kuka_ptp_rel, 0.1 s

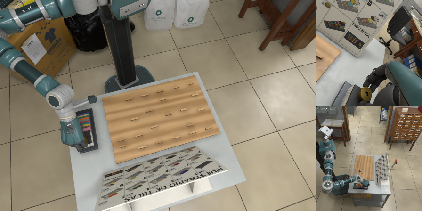R joints 87 94 -110 117 -135 47 -119, 439 -426 82, 0 -2 -100, 95 -31 0, 24, tips 15 26 124, 24 65 125, 6 64 125, -10 40 66, -22 39 59. Torso joints 676. Base. Camera 799 -317 946, -35 25 -90, 53 85 3

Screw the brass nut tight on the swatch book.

PTP_REL {A1 -0.18, A2 -0.95, A3 0.00, A4 0.59, A5 -2.28, A6 3.32, A7 6.16}
GRIP(23.8)
SET_index({index_x 0.1, index_y 1.4, index_z 0.2})
